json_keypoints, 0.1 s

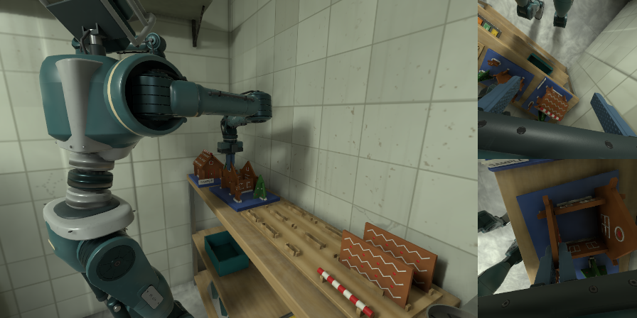R 508 -56 131, 0 1 -100, 93 -36 0, 7. L 308 159 446, 0 0 -100, 0 100 0, 110. Base. Camera -226 -685 385, 77 60 -22, 62 -79 0
{"right": {"points": [507.8, -56.5, 251.1, 495.3, -50.8, 131.1, 520.3, -60.6, 131.1]}, "left": {"points": [308.2, 158.9, 566.5, 308.3, 223.8, 446.5, 308.3, 93.8, 446.5]}, "base": [0.0, 0.0, 0.000]}

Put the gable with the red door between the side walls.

{"right": {"points": [506.8, -55.9, 239.1, 497.6, -51.5, 119.1, 516.4, -58.8, 119.1]}, "left": {"points": [308.0, 158.7, 566.4, 308.0, 223.7, 446.4, 308.0, 93.7, 446.5]}, "base": [-0.1, -0.2, 0.000]}
